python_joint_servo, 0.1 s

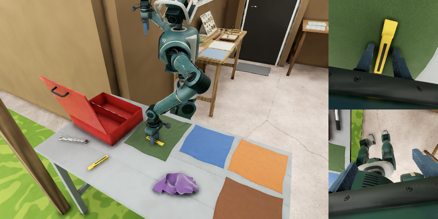R joints 116 38 -60 119 -45 115 -82, 252 -140 470, 0 0 -100, 0 -100 0, 110. L joints 75 112 -123 123 -115 48 -9, 162 469 16, 0 0 -100, 47 88 0, 36. Torso joints 480. Base. Camera 47 1251 833, 6 -80 -60, -100 -5 -2
right.servo_j([2.032, 0.658, -1.046, 2.079, -0.784, 2.010, -1.432])
right.gripper.move(0.110)
left.servo_j([1.307, 1.956, -2.152, 2.146, -2.009, 0.839, -0.161])
left.gripper.move(0.036)
torso.move(0.480)
base.move(0.000, 0.000, 0.000)

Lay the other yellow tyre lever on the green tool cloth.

left.servo_j([1.307, 1.955, -2.151, 2.144, -2.005, 0.840, -0.164])
